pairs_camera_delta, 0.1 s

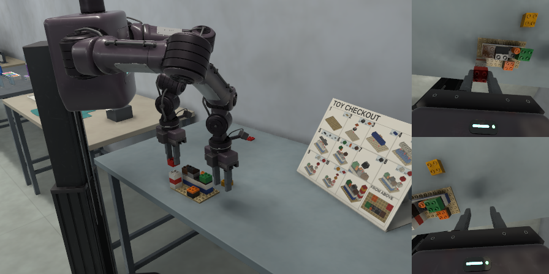R 52 148 1148, 6 93 37, 59 26 -76, 44. L -115 80 1288, 6 93 37, 67 24 -70, 30. Base. Camera 658, -7 -93 -37

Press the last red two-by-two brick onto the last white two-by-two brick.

R: position x=+0 y=-1 z=+1 | L: position x=+0 y=+0 z=+1 grip=-30 | base forward=+0 left=+0 turn_left=+0.0
